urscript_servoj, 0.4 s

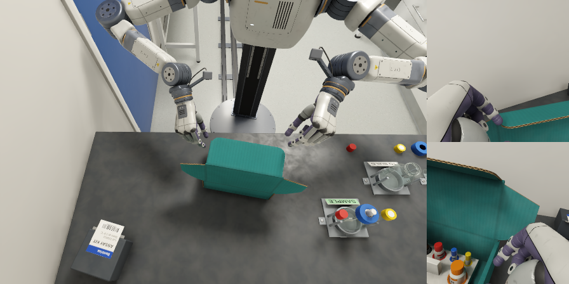R joints 59 64 -74 124 35 -42 85, 536 -150 956, 18 51 -84, 98 -2 20, 14, tips 15 27 124, 15 68 125, 6 43 71, -10 42 63, -22 40 57. L joints 75 53 -69 127 37 -61 94, 562 91 1100, 34 -53 -78, -94 -12 -32, 13, tips 15 -27 125, 15 -66 125, 7 -44 74, -10 -40 66, -21 -39 60. Torso joints 689. Base. Camera 892 -65 1638, -46 -7 -89, -18 98 1
servoj([1.0377, 1.1156, -1.2831, 2.1607, 0.6085, -0.7364, 1.4844]) # right
rq_move(219) # right
set_thumb([0.015, 0.027, 0.124]) # right
set_index([0.015, 0.068, 0.125]) # right
set_middle([0.006, 0.043, 0.071]) # right
set_ring([-0.010, 0.042, 0.063]) # right
set_little([-0.022, 0.040, 0.057]) # right
servoj([1.3076, 0.9208, -1.1992, 2.2104, 0.6412, -1.0681, 1.6435]) # left
rq_move(221) # left
set_thumb([0.015, -0.027, 0.125]) # left
set_index([0.015, -0.066, 0.125]) # left
set_middle([0.007, -0.044, 0.074]) # left
set_ring([-0.010, -0.040, 0.066]) # left
set_little([-0.021, -0.039, 0.060]) # left
set_torso([0.689])
set_base([0.000, 0.000, 0.0000])

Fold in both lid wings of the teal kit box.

servoj([1.2039, 1.1306, -1.2856, 1.9163, 1.0402, -0.6521, 1.1861]) # right
rq_move(220) # right
set_thumb([0.014, 0.026, 0.124]) # right
set_index([0.015, 0.067, 0.125]) # right
set_middle([0.006, 0.043, 0.074]) # right
set_ring([-0.010, 0.041, 0.065]) # right
set_little([-0.021, 0.040, 0.059]) # right
servoj([1.3258, 0.9696, -1.2226, 1.9360, 0.9453, -0.8660, 1.4438]) # left
rq_move(220) # left
set_thumb([0.015, -0.026, 0.124]) # left
set_middle([0.006, -0.044, 0.074]) # left
set_little([-0.022, -0.039, 0.059]) # left
set_base([0.000, 0.000, 0.0001])
